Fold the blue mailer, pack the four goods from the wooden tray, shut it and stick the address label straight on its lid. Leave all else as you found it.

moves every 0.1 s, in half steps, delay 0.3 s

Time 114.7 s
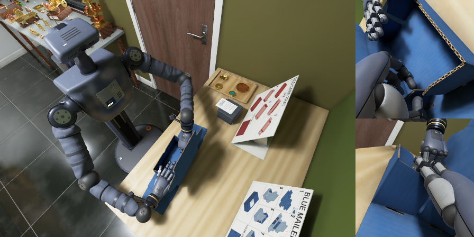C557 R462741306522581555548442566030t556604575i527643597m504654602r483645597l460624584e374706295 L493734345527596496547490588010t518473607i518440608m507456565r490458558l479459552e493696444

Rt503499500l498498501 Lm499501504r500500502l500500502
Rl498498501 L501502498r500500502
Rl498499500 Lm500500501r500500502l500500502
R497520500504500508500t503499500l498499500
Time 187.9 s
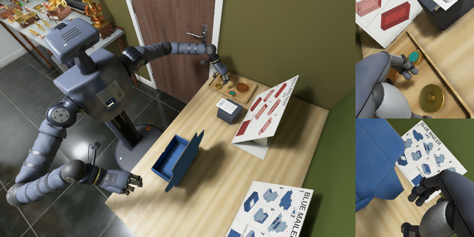C557 R440675286525597497596475486035t515522624i523572625m506572625r490540566l479539560e333667276 L554726467501600499429502570072t515496625i524410625m507410626r490460566l478461560e462682508

L501544498
L501540498
L500530500
L500522500
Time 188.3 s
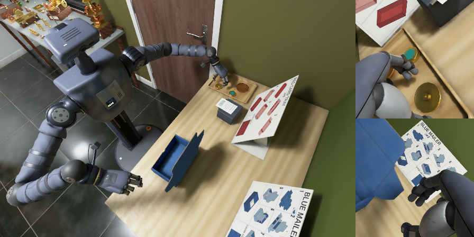C557 R440675286525597497596475486035t515522624i523572625m506572625r490540566l479539560e333667276 L555732466501600499429502570072t515496625i524410625m507410626r490460566l478461560e463683507

L500516500
hold
hold
hold
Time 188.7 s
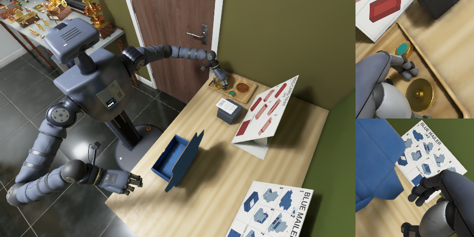C557 R440675286525597497596475486035t515522624i523572625m506572625r490540566l479539560e333667276 L555738466501600499429502570072t515497625i524410625m507410626r490460566l478461560e462686505

Lt500496500i500505500m500505500
hold
Li500505500m500505500
Lt500496500i500505500m500505500
Lt500496500i500505500m500505500
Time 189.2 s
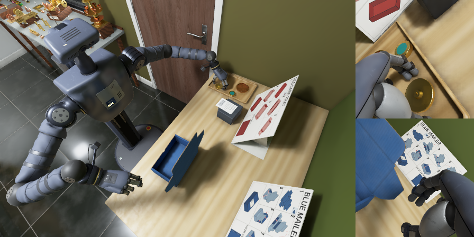C557 R440675286525597497596475486035t515522624i523572625m506572625r490540566l479539560e332667276 L555738466501600499429502570069t515497625i524412625m507412625r490460566l478461560e463686505

Lt500496500i500505500m500505500
Lt500495500i500505500m500505500
Li500505500m500505500
Lt500495500i500505500m500505500
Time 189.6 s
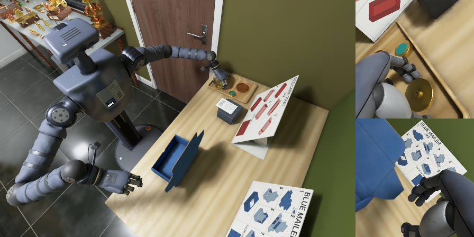C557 R440675286525597497596475486035t515522624i523572625m506572625r490540566l479539560e333667276 L555738466501600499429502570063t515495624i524418625m507417625r490460566l478461560e463686505

Lt500495500i500505500m500505500
Lt500495500i500505500m500505500
Lt500494500i500505500m500505500
Lt500499500i500501500m500501500
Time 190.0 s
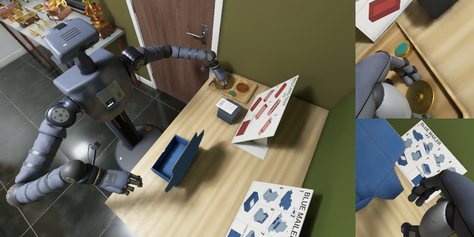C557 R440675286525597497596475486035t515522624i523572625m506572625r490540566l479539560e333667276 L555738466501600499429502570054t515493624i524424625m507423625r490460566l478461560e463686505

Lt500494500i500501500m500502499r500500499l501500499
Lt500492500i500502499r500500497l501500497
Li499503499m500503499
L500500500t501492500r500500497l501500497
L502492501r500500497
L502474501i500503500l500499498
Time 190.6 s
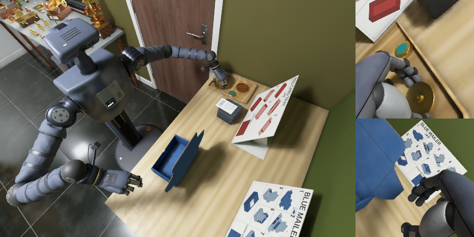C557 R440675286525597497596475486035t515522624i523572625m506572625r490540566l479539560e333667276 L555738466501600499429502570051t515492624i524427625m507426625r490460565l479461559e463686505

L500450500r500499497
L498444499
L498454499t500493500l500499499
L500472500
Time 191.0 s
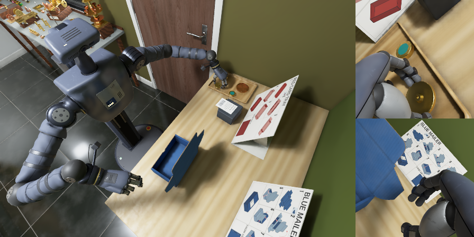C557 R440675286525597497596475486035t515522624i523572625m506572625r490540566l479539560e333667276 L555736466501600499429502570050t515491624i523427625m507426625r490460561l479461555e463685506

hold
hold
L500498500
hold
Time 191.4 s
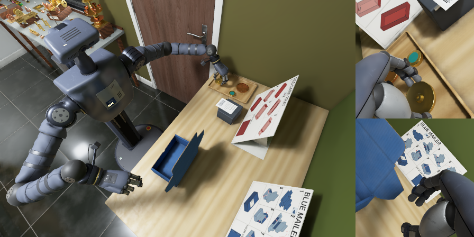C557 R440675286525597497596475486035t515522624i523572625m506572625r490540566l479539560e333667276 L555727466502600499429502570050t515491625i524427626m507426625r490459559l478459554e463682507

hold
L492498488500504500500
L483496473500508500500e497496503
L470494454500516500500e496496505
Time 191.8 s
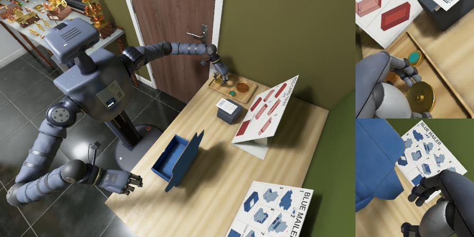C557 R440675286525597497596475486035t515522624i523572625m506572625r490540566l479539560e333667276 L555726466501600499429502570050t515491625i524427626m507426625r490459559l478459554e463682507

L461490441500522500500e497498503
L457490436500522500500
L457490433500522500500
L457492433499524502500
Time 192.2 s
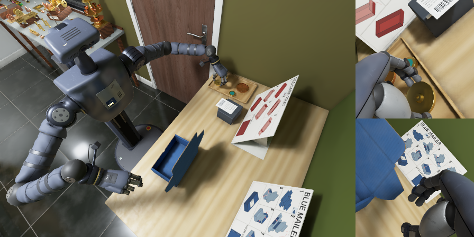C557 R440675286525597496596475486035t515522624i523572625m506572625r490540566l479539560e333667276 L551726461501600499433502575050t515491625i524427626m507426625r490459559l478459554e462682508

L458490434499524502500
L457490433500524500500
L457488433500524500500
L458488434499524502500e521482497
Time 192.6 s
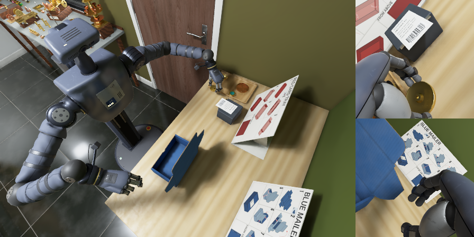C557 R440675286525597497596475486035t515522624i523572625m506572625r490540566l479539560e333667276 L542724446501600499447502585050t515491625i524427626m507426625r490459559l478459554e463682508

L458490434499522502500
L457490433500522500500
L457490433498524499500
L458490434497524500500
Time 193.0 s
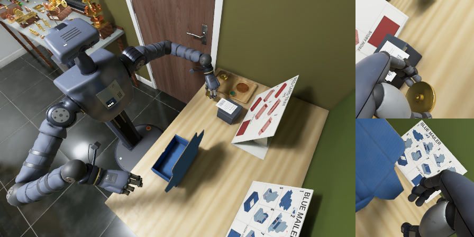C557 R440675286525597496596475486035t515522624i523572625m506572625r490540566l479539560e333667276 L533722431500600499464501593050t515491625i524427626m507426625r490459559l478459554e466679507

L458490434499524502500
L457488433500522500500
L457488433500522500500
L457490433497524500500
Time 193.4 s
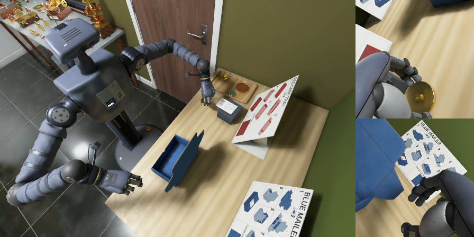C557 R440675286525597496596475486035t515522624i523572625m506572625r490540566l479539560e333667276 L523720417500600499481501598050t515491625i524427626m507426625r490459559l478459554e473676504

L457490433497524500500
L458490434500522500500
L458490434500522500500
L457490433500524500500
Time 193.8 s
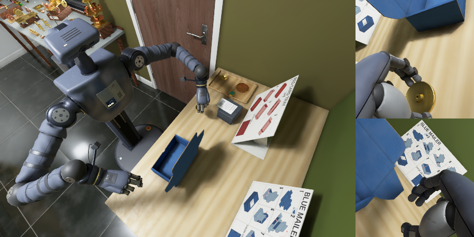C557 R440675286525597496596475486035t515522624i523572625m506572625r490540566l479539560e333667276 L514718402500600499498501600050t515491625i524427626m507426625r490459559l478459554e479680496

L457490433499524502500
L458492434499520502500
L457494433500518500500
L456494434498518499500
